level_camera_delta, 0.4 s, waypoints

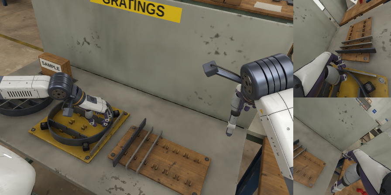R 263 398 428, 0 100 0, 45 0 89, 96, tips 15 -12 123, 21 106 124, 4 106 125, -13 107 122, -28 104 102. L -143 637 610, 3 100 6, -97 4 -25, 18, tips 15 -31 124, 24 -63 125, 6 -63 125, -10 -40 66, -22 -39 60. Camera 734, 4 63 78, 100 -7 0

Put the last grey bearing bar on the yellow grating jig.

R500500500500500500500 L584501489496552499499t500500500i500500500m500500500r500500500l500500500
